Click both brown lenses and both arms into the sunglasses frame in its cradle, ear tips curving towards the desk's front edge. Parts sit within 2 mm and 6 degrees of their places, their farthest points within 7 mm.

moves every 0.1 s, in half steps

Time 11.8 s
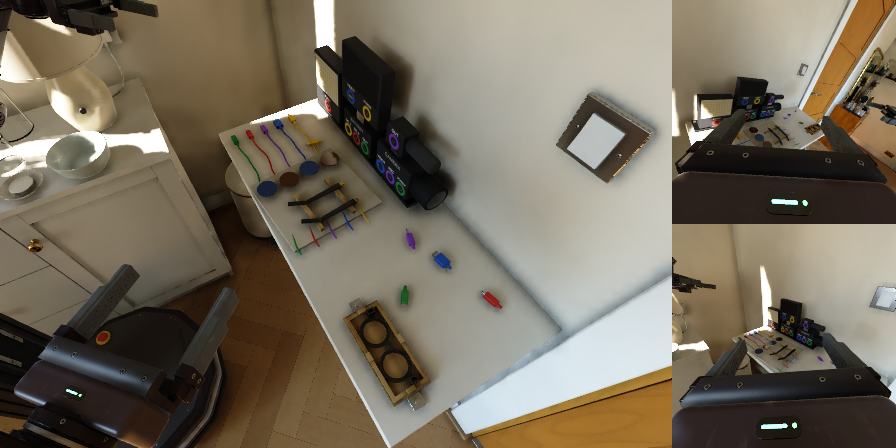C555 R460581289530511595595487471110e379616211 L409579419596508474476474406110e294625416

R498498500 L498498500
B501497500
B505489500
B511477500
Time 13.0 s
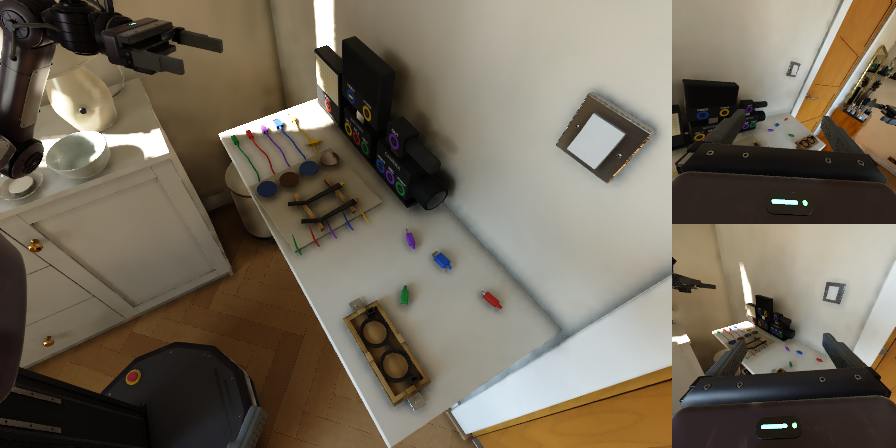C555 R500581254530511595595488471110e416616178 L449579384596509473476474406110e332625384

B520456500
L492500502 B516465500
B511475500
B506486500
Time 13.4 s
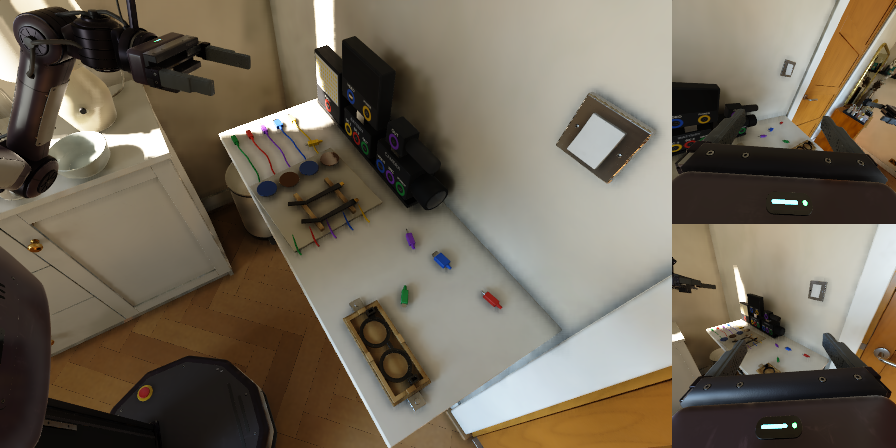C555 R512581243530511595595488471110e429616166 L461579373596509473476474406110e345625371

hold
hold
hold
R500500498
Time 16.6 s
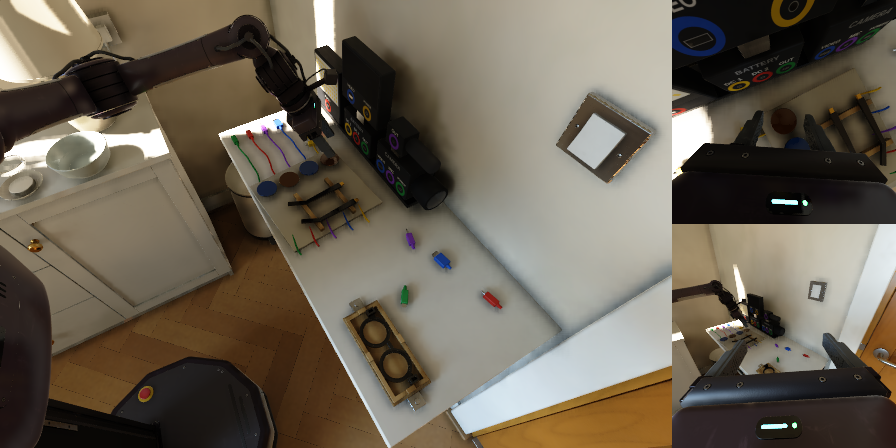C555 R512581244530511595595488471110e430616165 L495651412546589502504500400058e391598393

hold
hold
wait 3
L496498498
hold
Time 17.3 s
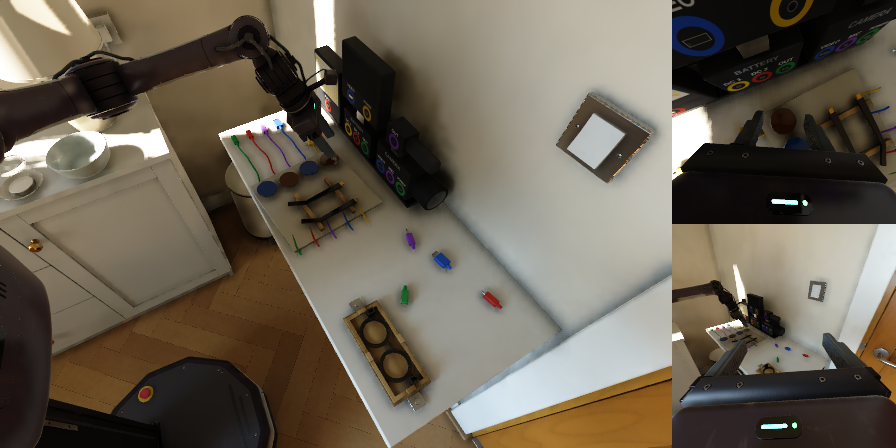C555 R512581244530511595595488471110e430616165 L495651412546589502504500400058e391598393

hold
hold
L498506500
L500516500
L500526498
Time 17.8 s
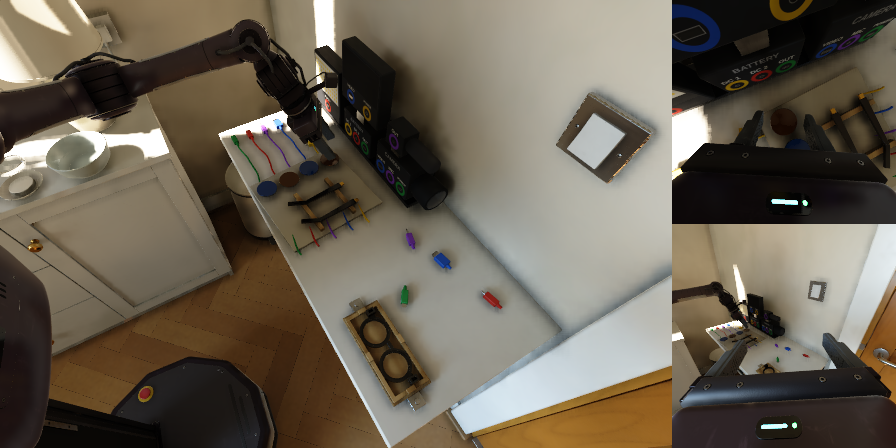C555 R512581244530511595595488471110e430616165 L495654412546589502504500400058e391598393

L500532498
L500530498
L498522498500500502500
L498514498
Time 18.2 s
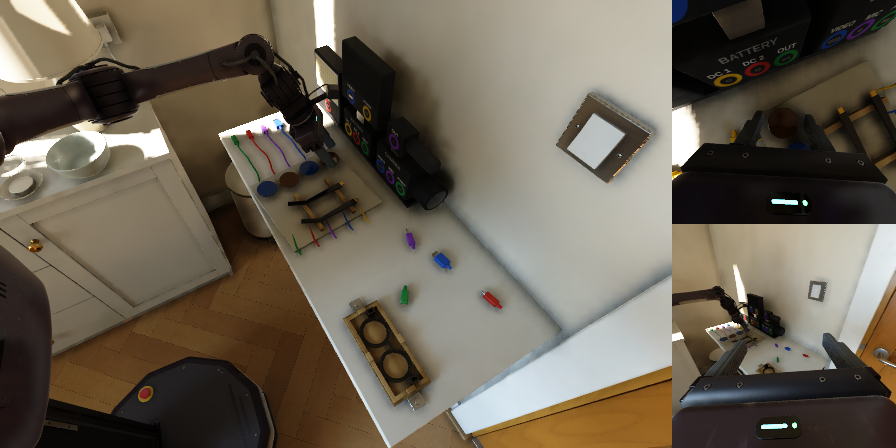C555 R512581244530511595595488471110e430616165 L495660412545589502504500400058e392600392

L498508500500500500486
L498504500
hold
hold
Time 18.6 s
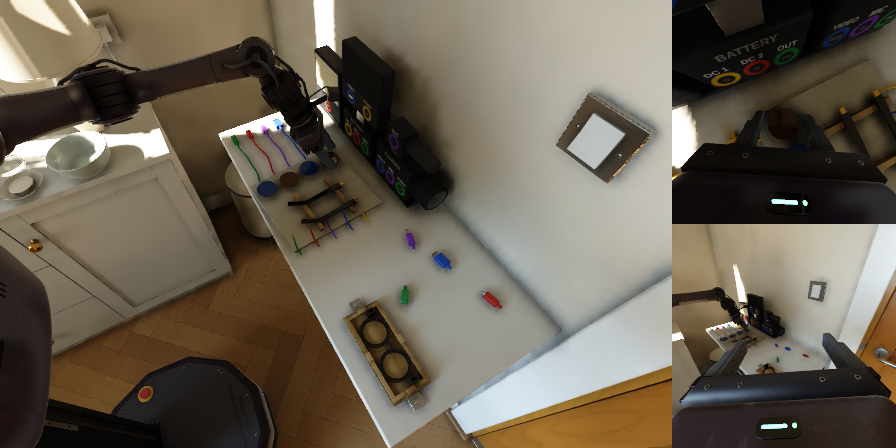C555 R512581244530511595595488471110e430616165 L495661412545589502504500400050e392601392

hold
hold
hold
L498492498500500500497
L498482494
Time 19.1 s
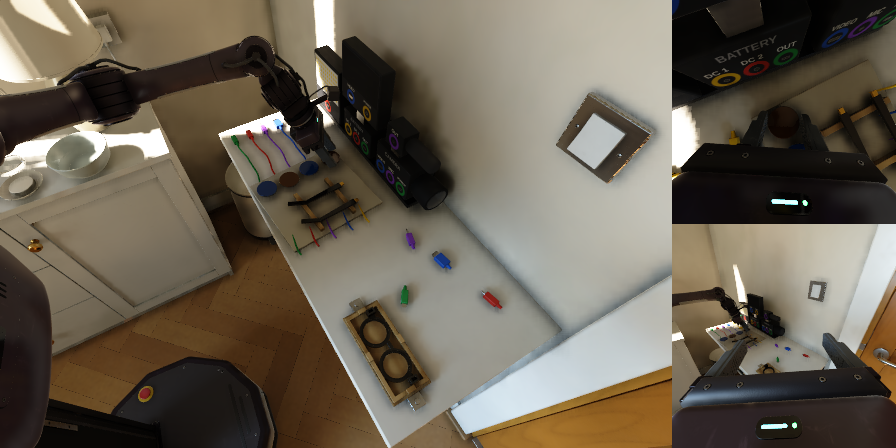C555 R512581244530511595595488471110e430616165 L495660411545589502504500400047e392600392

L501472484
L506466466
L516466431500508500500
L524468400500516500500
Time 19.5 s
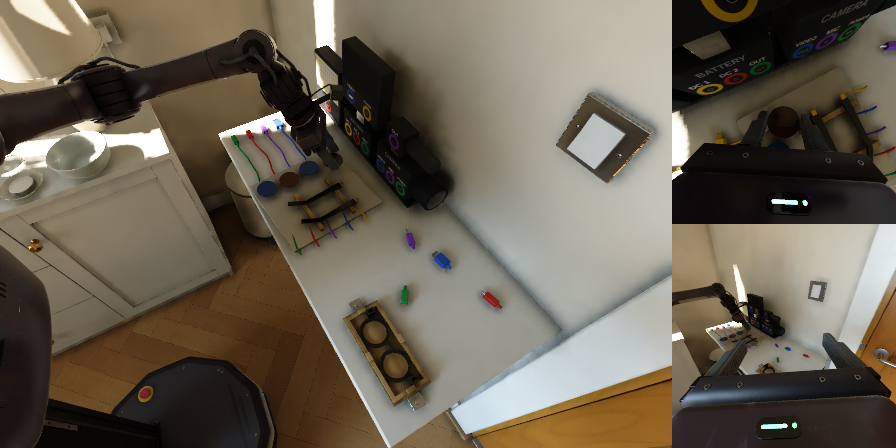C555 R512581244530511595595488471110e430616165 L498653400545589500500500400047e393600392

L527476384500522500500
L529484380498528500500
L529488378498532500500e541496484
L529490380500532500500e543480489
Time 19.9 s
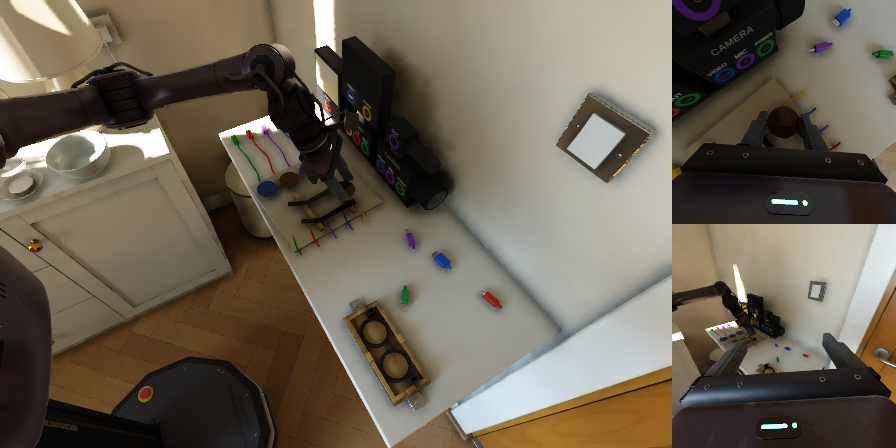C555 R512581243530511595595488471110e430616165 L504650373544589490478500402047e400600389

L527494382500532500500e547484483
L525496380498532500500e553494473
L525498378498532500500e554488471
L525500380500532500500e556488467
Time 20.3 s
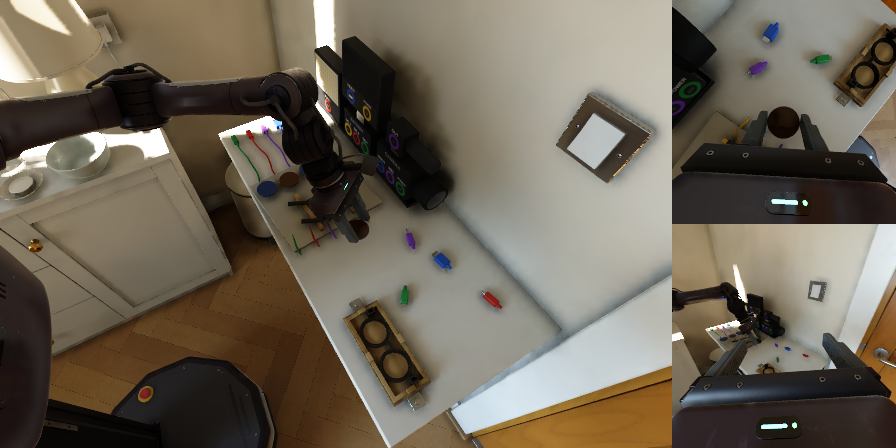C555 R512581243530511595595488471110e430616165 L510649346540589480455500411047e411597384

L527500382500532498500
L527500382500532498500
L525502382498532500500
L523504382498532500500
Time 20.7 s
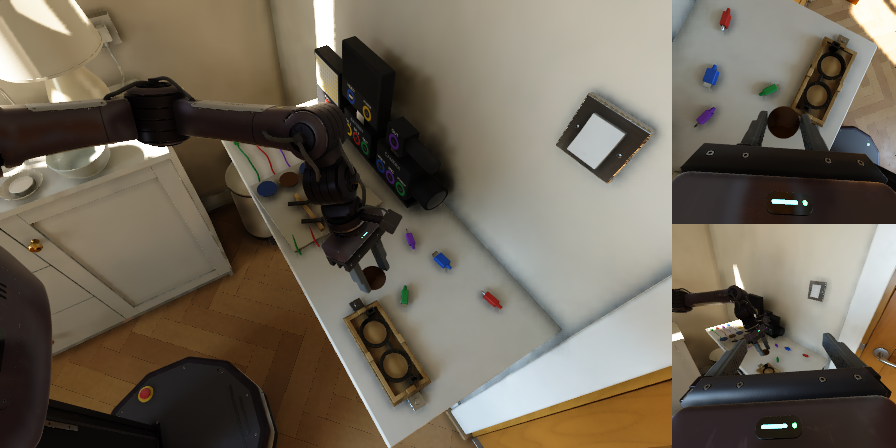C555 R512581243530511595595488471110e430616165 L517650320534589470435499424047e424596373

L525508384500530500500
L526510386500528500500
L522514393500522498500
L519516407500514498500
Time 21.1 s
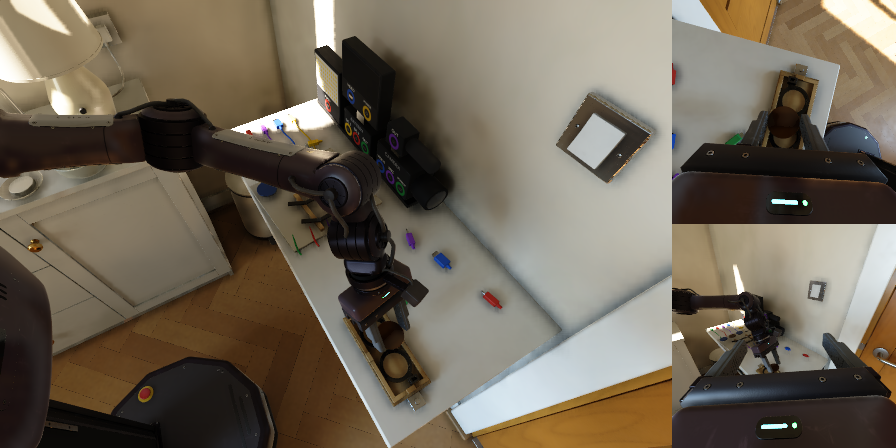C555 R512581243530511595595488471110e430616165 L522654295528589464421500438047e436593356

L512518437
L506516468
L499512490
L498506498
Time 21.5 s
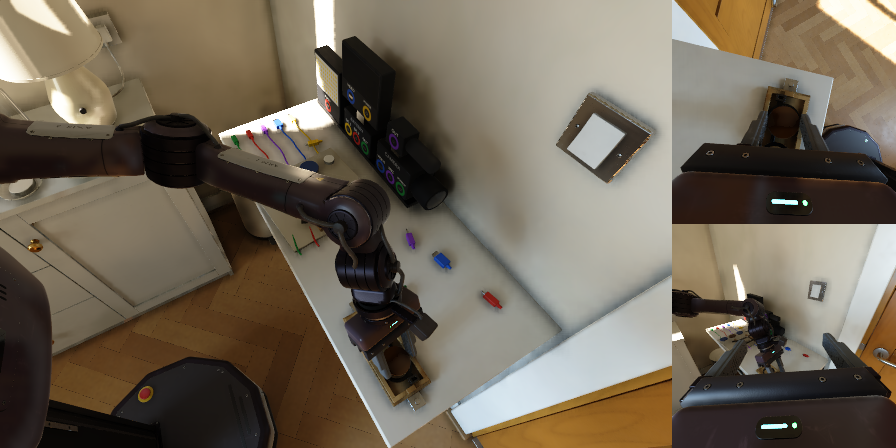C555 R512581243530511595595488471110e430617165 L524657288527589464421500439047e439593348

hold
L496500500
hold
hold
hold
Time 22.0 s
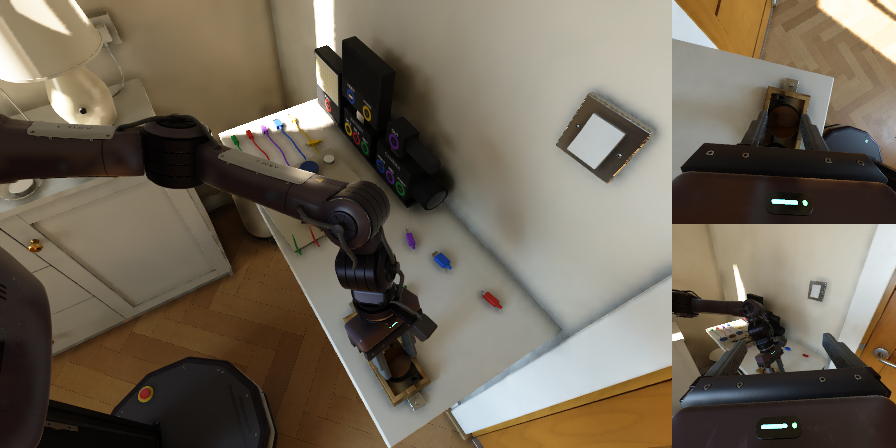C555 R512581243530511595595488471110e430617165 L524657288528589464421500439047e439594348

hold
L496498502
hold
L496498502
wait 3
L498504500500502500500
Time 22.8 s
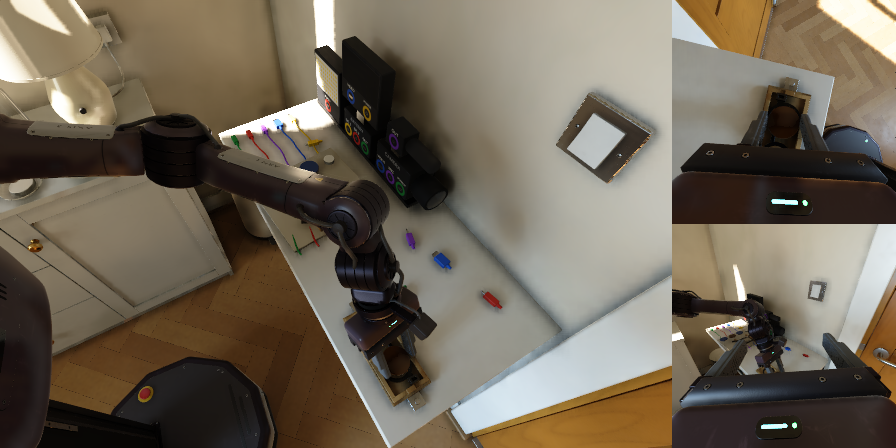C555 R512581243530511595595488471110e430617165 L524657288527589464421500439047e439594348

L498510498
L500514496
L500512498
L498508500
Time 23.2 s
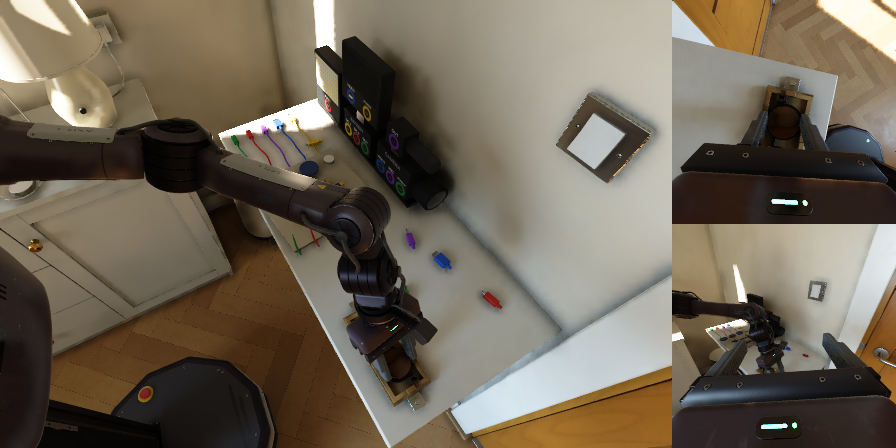C555 R512581243530511595595488471110e430617165 L524661288527589464420500440047e440594347

L496504500500500498505
hold
L496498500
hold
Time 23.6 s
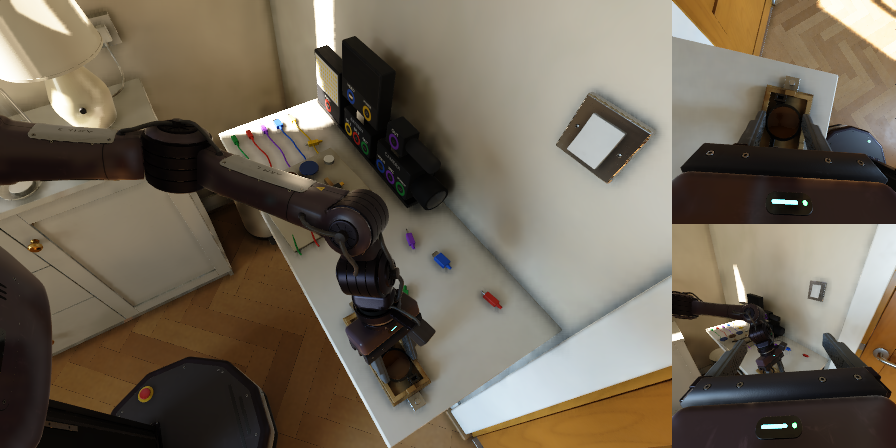C555 R512581243530511595595488471110e430617165 L524661287528589464420500440052e439595347

hold
L498494500
L498490500
L498490498
L498494498
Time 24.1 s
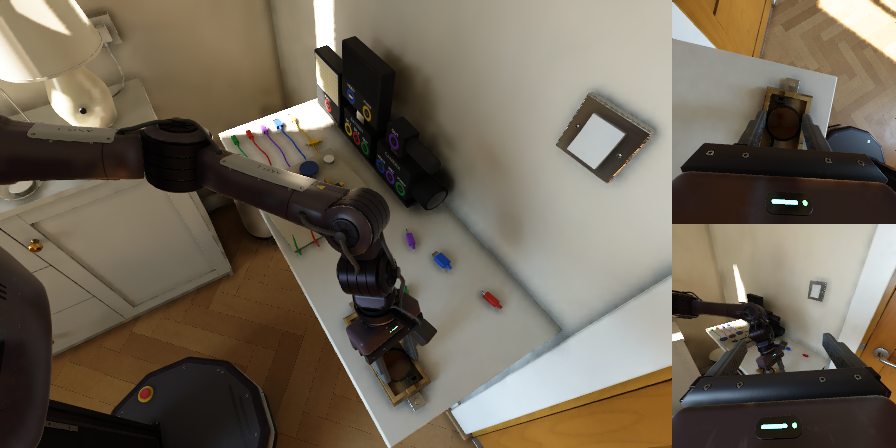C555 R512581243530511595595488471110e430617165 L525660287528589464420500440052e439594347

hold
hold
L496498500498500500468
hold
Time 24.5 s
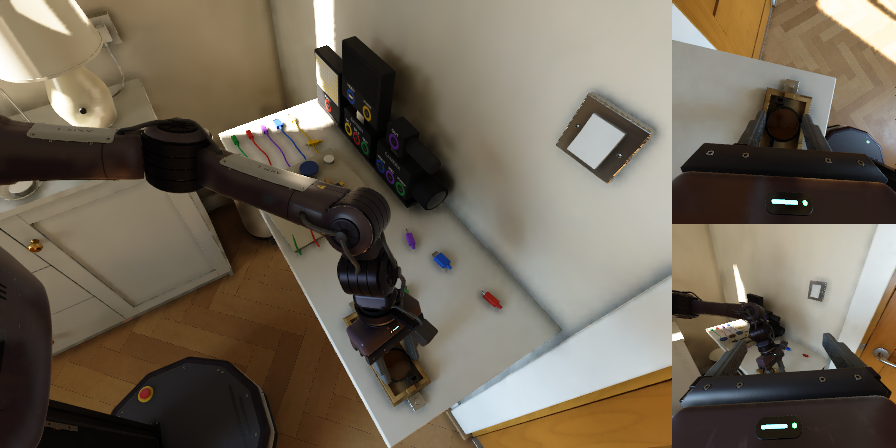C555 R512581243530511595595488471110e430617165 L525660287527589463420500440052e440594347

hold
hold
hold
hold
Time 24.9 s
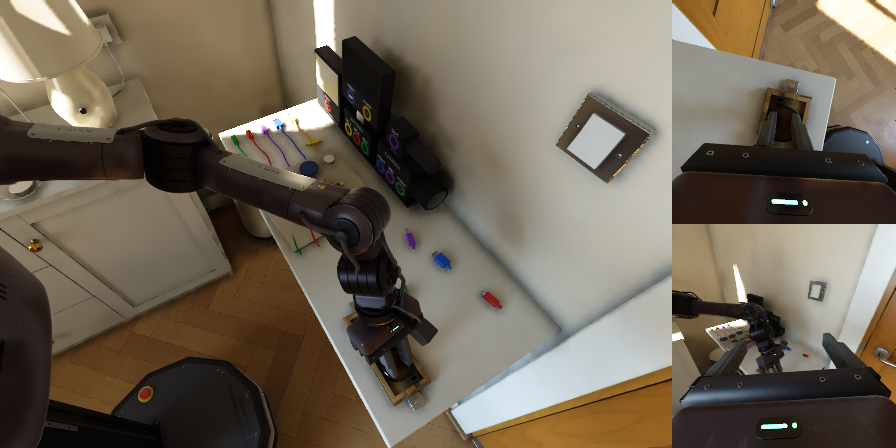C555 R512581243530511595595488471110e430617165 L525660287527589463420500440020e439594347

hold
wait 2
L498502500
L498506500
L496510500
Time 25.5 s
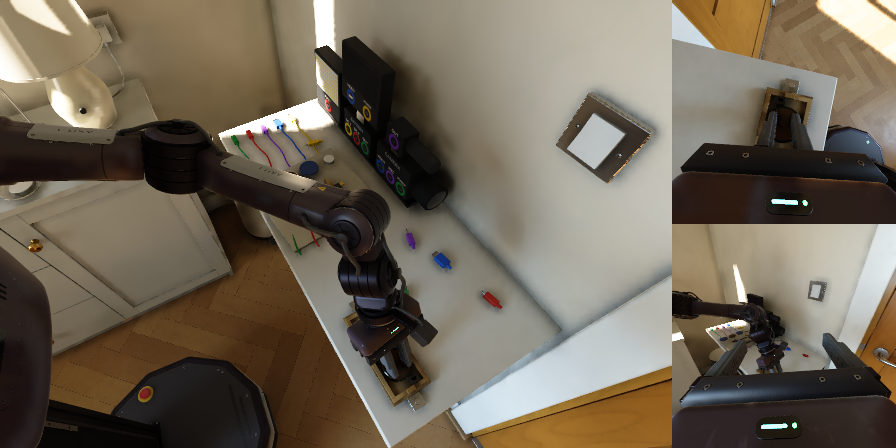C555 R512581243530511595595488471110e430617165 L525661287528589463420500440020e440595346

L496512502
L496520502
L496528502
L496534502502500502500
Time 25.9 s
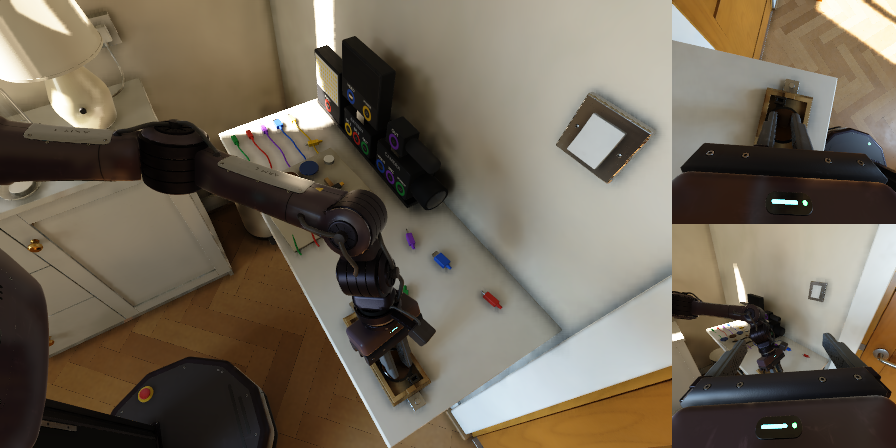C555 R511581243530511595595487471110e430616165 L525661287529588462420500440020e439595346

L494540502
hold
L496538502
hold
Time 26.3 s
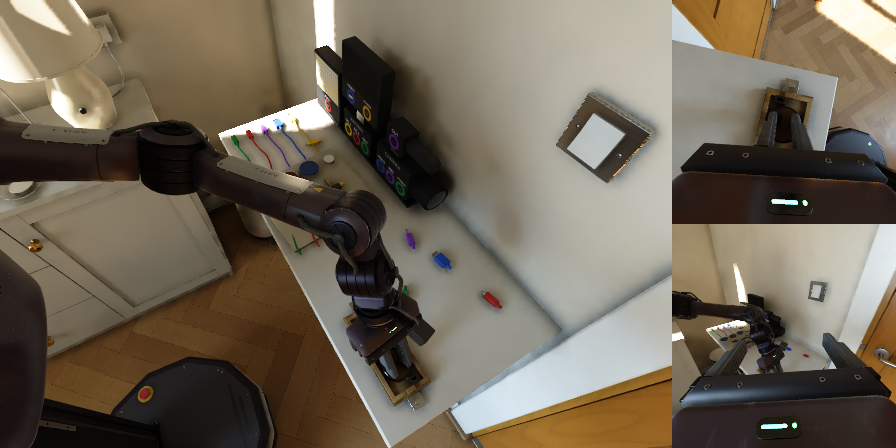C555 R511581243530511595595487471110e430616165 L525661287529588462420500440020e439595346

hold
L496542502
L496544502
L496546502
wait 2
L496532502
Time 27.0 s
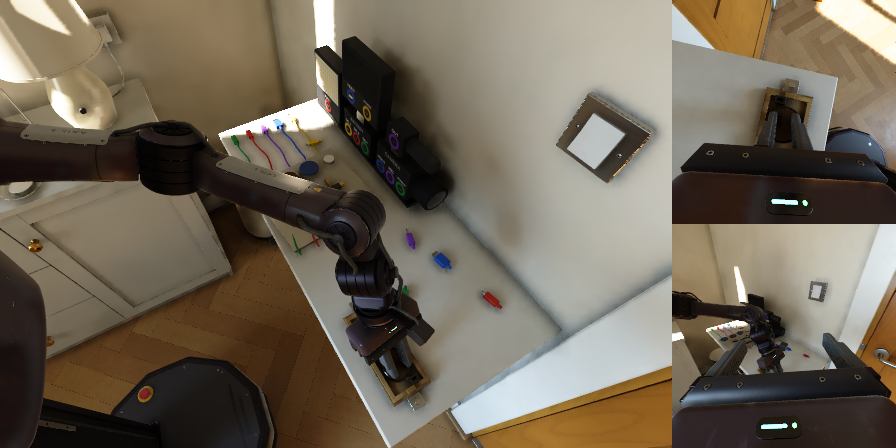C555 R511581243530511595595487471110e430616165 L525661287529588462420500440020e440595346

L496518502
L496502502
L494486504
L489470515500496500500
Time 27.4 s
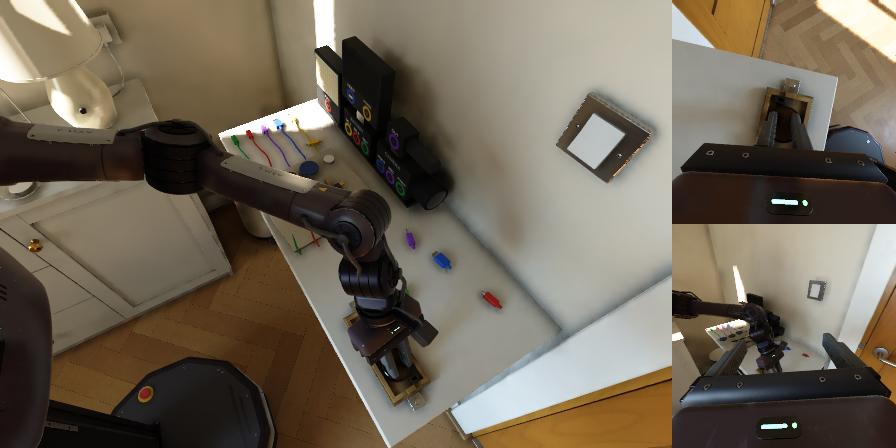C555 R513582243530511595595488471110e430616165 L525661287527589463420500440020e440594346

L478460531500492500538e486502535
L464458562500482500500e469514560
L453462589500472500500
L448468601500468500500
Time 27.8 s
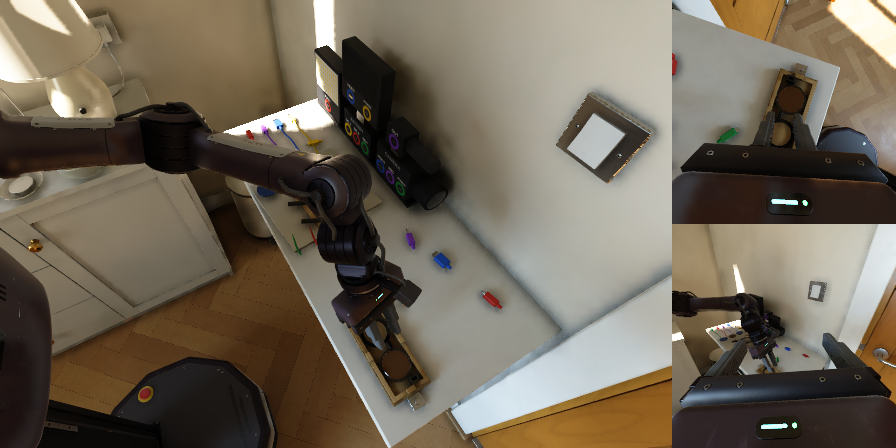C555 R512581243530511595595487471110e430616165 L518652300532589467429500430034e433597360

L446476603500468502500e443500581
L446482605500470502500e441482582
L446484605500470502500e436470580
L444486605500470502500e432478568
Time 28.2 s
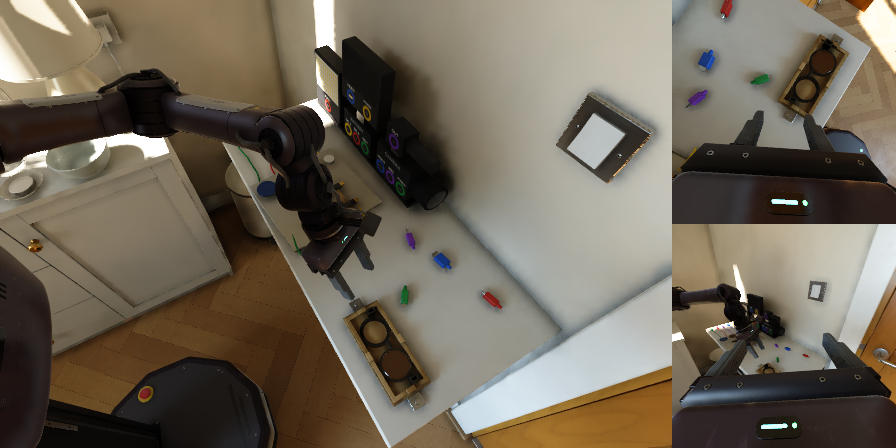C555 R512581243530511595595488471110e430617165 L507647323538589476448499415058e419594380

L444488605500472500500
L442494606500472502500
L442494608502472502500
L444494607502474502500
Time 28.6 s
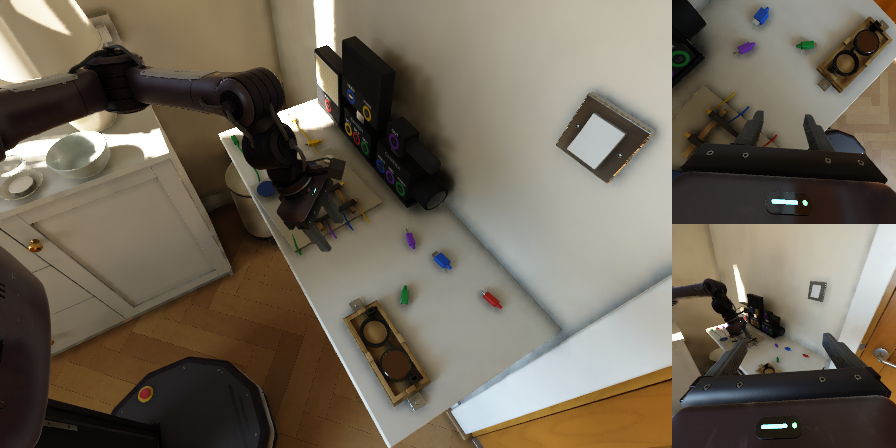C555 R512581243530511595595488471110e430616165 L495645347542590486468500405058e401592392

L444496607500474500500
L442500608500472500500
L442504606500474502500
L444506605500474502500
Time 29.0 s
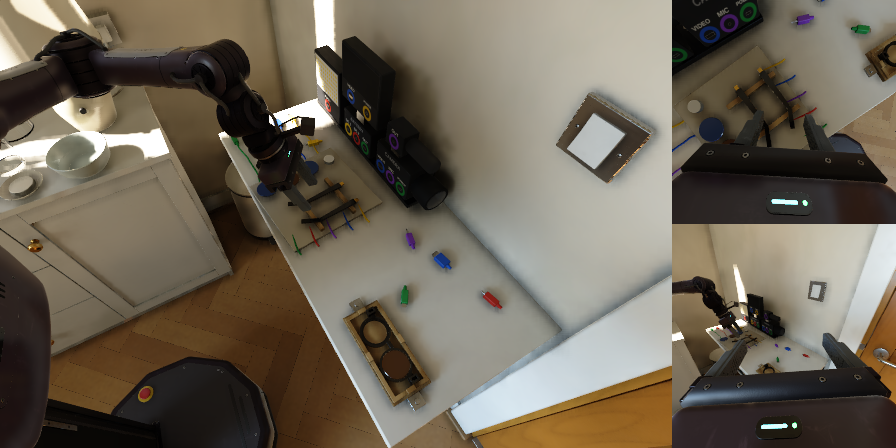C555 R512581243530511595595488471110e430616165 L483645371543590494488500401058e383589398

L444510603500476500500
L449518593500482500500
L458524577500486500500
L473526550
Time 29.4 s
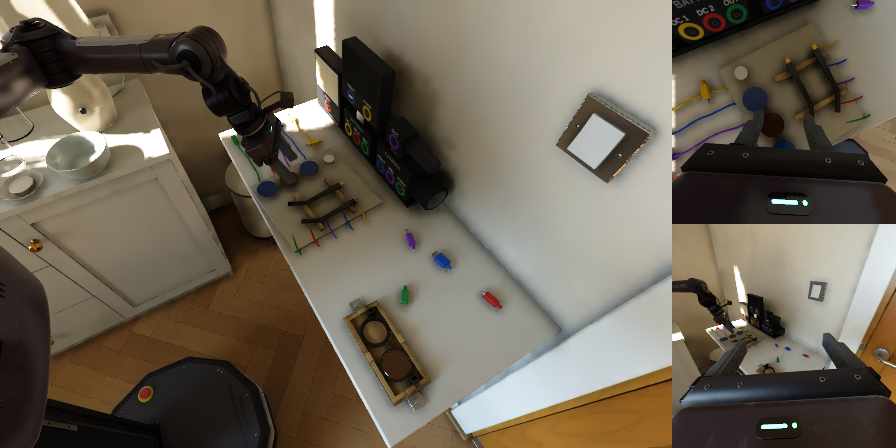C555 R512581244530511595595488471110e430616165 L473649392544590501503499400058e369585400

L485524525
L492520508
L496514502
L498506500
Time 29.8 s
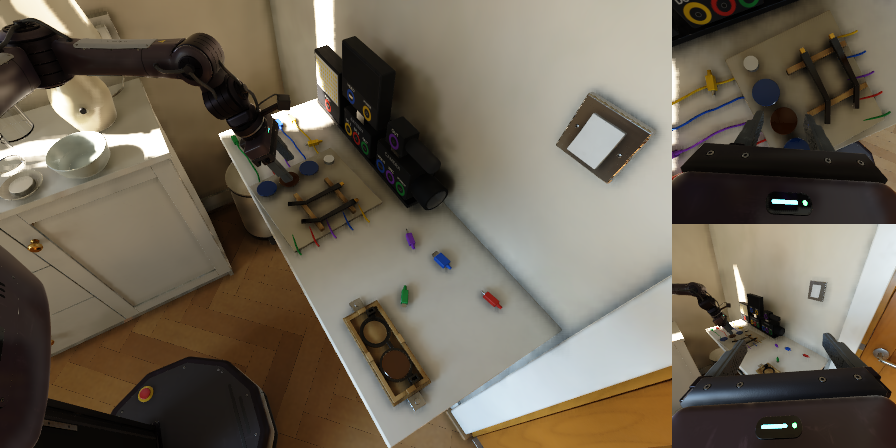C555 R512581244530511595595488471110e430616165 L471654395543590501504499400058e367585400

hold
hold
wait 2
L500498496
hold
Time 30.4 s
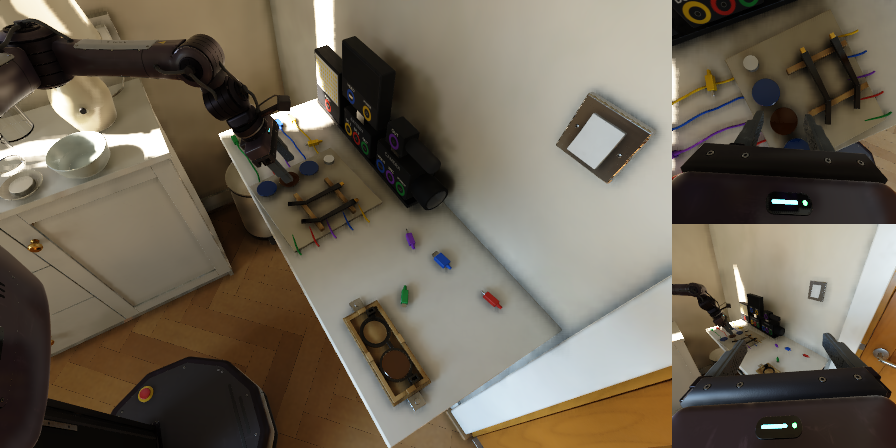C555 R512581244530511595595488471110e430616165 L471654395543590501504499400058e367585400

L500498498
hold
hold
L498506500
L498512498
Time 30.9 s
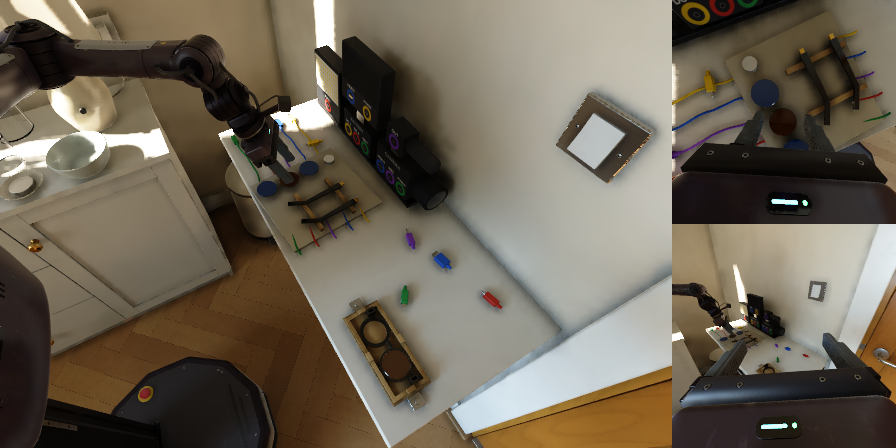C555 R512581244530511595595488471110e430616165 L471654395544590501504499400058e367586400

L498520498502498500500
L498524500
L498520500
L498516500
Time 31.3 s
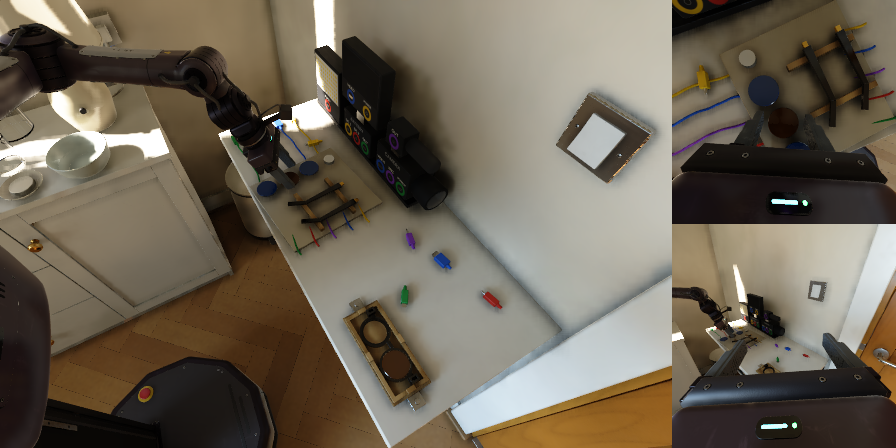C555 R512581244530511595595488471110e430616165 L471659395543590502505500400058e367587399

L498512498
L498506498500500500487
L498502500
hold
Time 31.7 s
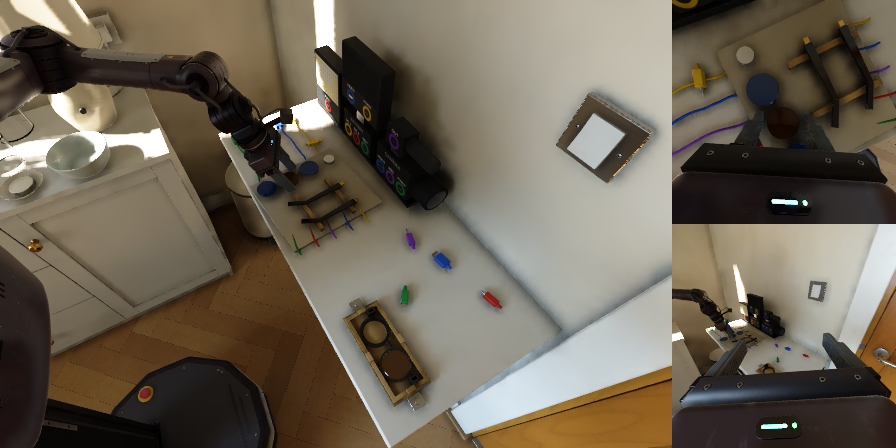C555 R512581244530511595595488471110e430616165 L471661395543590502505500400058e367588399

hold
hold
hold
hold
L498492498500500500497
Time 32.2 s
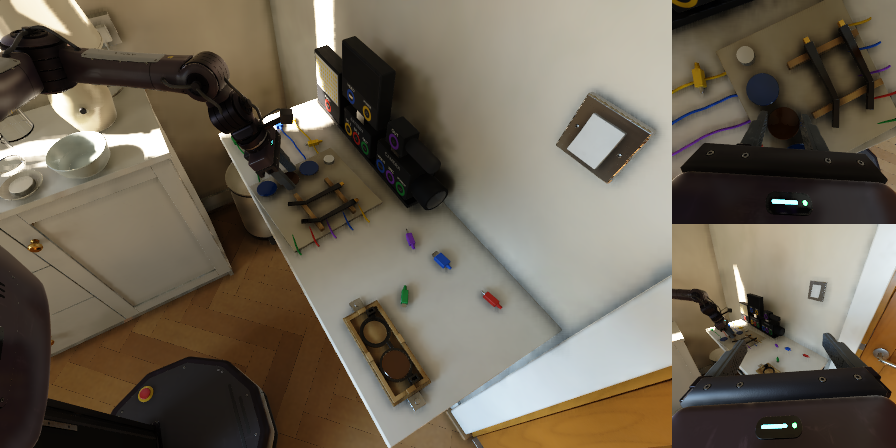C555 R512581244530511595595488471110e430616165 L471661395543590502505500400047e368588399

L500482496
L503474490
L511468475
L527466446500508500500
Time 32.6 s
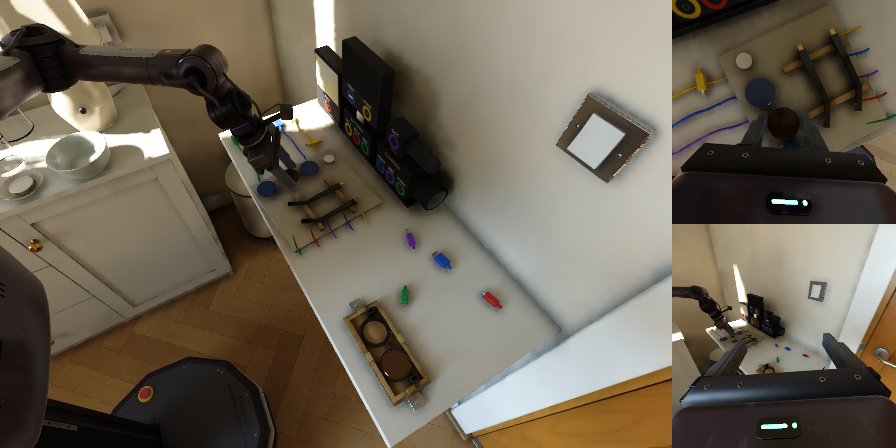C555 R512581244530511595595488471110e430616165 L472656392543590502505500400047e369587399

L541466419500518500500
L549474403500526500500
L550482397500532500500
L548488397500536500500
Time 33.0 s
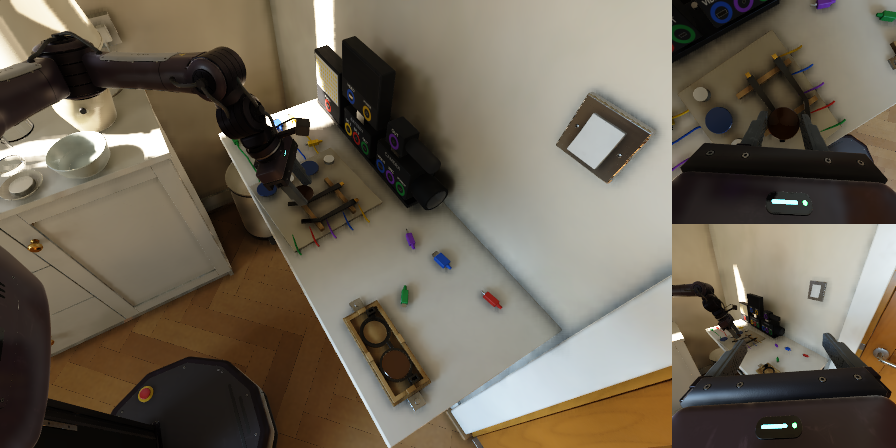C555 R512581244530511595595488471110e430616165 L483651372543590494486500401047e382591398

L548492395500538500500
L548496395500538500500
L550496395500538500500
L548498397500536500500
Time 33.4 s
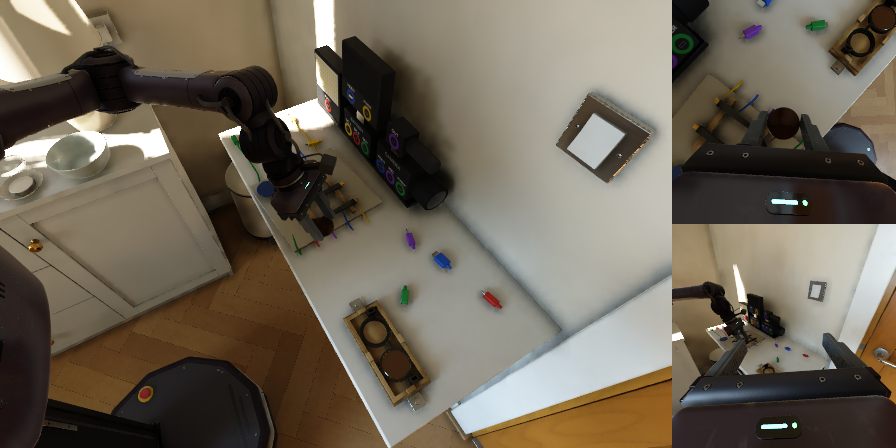C555 R512581244530511595595488471110e430616165 L494650349539590482458500409047e400594391

L546502399500536500500
L548504399500536500500
L548504399498536500500
L546508399498536500500
